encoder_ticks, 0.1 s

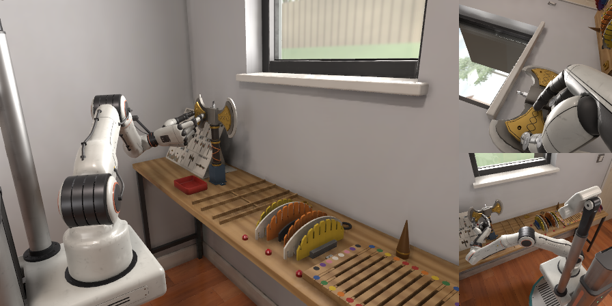R joints -64 57 69 128 -132 98, 600 503 298, 91 11 39, 13 -99 -3, 26, tips 21 39 177, 21 110 178, 9 64 89, -14 61 80, -31 59 72. Torso joints 369. Base. Camera -50 -785 555, 51 81 -29, 84 -55 -4
1320,2701,2829,3503,542,3164,26,21,39,177,21,110,178,9,64,89,-14,61,80,-31,59,72,369,0,0,2048

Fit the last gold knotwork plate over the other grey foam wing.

1326,2724,2789,3503,535,3153,11,24,74,165,25,74,170,9,64,89,-14,61,79,-30,59,73,369,0,0,2048
